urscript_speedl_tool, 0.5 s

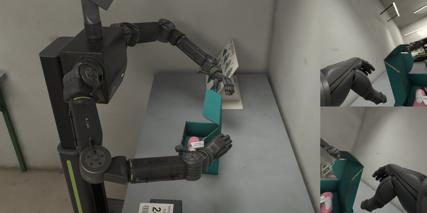R 165 795 989, 22 67 71, 73 -59 34, 65, tips 13 1 104, 18 78 105, 3 78 105, -10 79 102, -23 76 91. L 236 794 1349, -6 68 -73, -55 59 59, 65, tips 12 -1 105, 18 -78 106, 3 -79 106, -10 -79 102, -23 -79 90. Base. Camera 990, -2 53 85, 100 5 0

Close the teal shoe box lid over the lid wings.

speedl(in_tool([0.027, 0.041, 0.052, 0.00, 0.00, 0.00]), a=5) # right
rq_move(50) # right
set_thumb([0.000, 0.000, 0.000]) # right
set_index([0.000, 0.000, 0.000]) # right
set_middle([0.000, 0.000, 0.000]) # right
set_ring([0.000, 0.000, 0.000]) # right
set_little([0.000, 0.000, 0.000]) # right
speedl(in_tool([0.023, -0.041, 0.051, 0.00, 0.00, 0.00]), a=5) # left
rq_move(48) # left
set_thumb([0.000, 0.000, 0.000]) # left
set_index([0.000, 0.000, 0.000]) # left
set_middle([0.000, 0.000, 0.000]) # left
set_ring([0.000, 0.000, 0.000]) # left
set_little([0.000, 0.000, 0.000]) # left
set_base([0.000, 0.000, 0.000])
